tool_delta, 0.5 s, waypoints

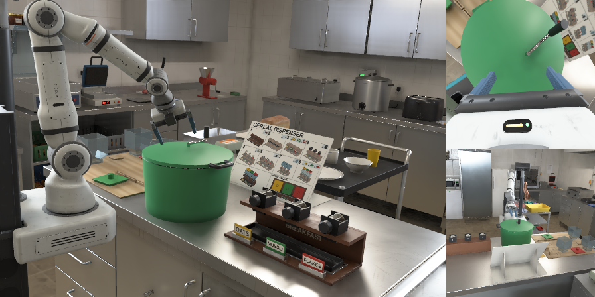R -141 351 1542, 27 85 44, 93 -35 10, 110. Base. Camera 641, 1 25 97, 100 -5 0

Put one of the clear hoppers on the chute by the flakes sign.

R655389527505496434500 B500500500
